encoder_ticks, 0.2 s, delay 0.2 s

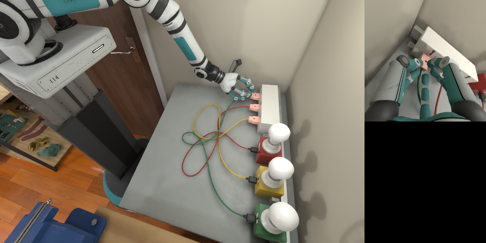R joints -47 83 72 47 -43 88, 658 453 55, 86 18 -48, 5 -96 -27, 26, tips 0 -21 146, 19 -6 146, 12 16 146, -12 17 146, -20 -7 146. Torso joints 864. Camera 742 -192 633, -40 48 -78, 86 48 -15
1518,2998,2872,2581,1563,3053,26,0,-21,146,19,-6,146,12,16,146,-12,17,146,-20,-7,146,864

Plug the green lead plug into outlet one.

1517,2996,2875,2583,1561,3053,54,0,-35,147,33,-11,147,20,28,147,-20,28,147,-34,-11,147,864
